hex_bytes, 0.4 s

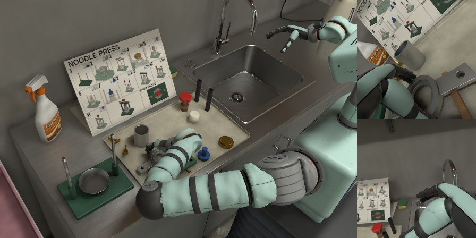R 410 652 1065, -76 60 -26, -35 -3 94, 81, tips 13 -10 103, 18 89 104, 3 90 105. L 11 970 761, -5 100 3, 83 6 -55, 81, tips 13 10 103, 18 -89 104, 3 -88 105. Base. Camera 996, 6 71 70, 100 -8 0

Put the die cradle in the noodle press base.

8008008008008008000008008008008008008008008008007FE7FC8078008008004578086E08168018B78187FF855803800800800
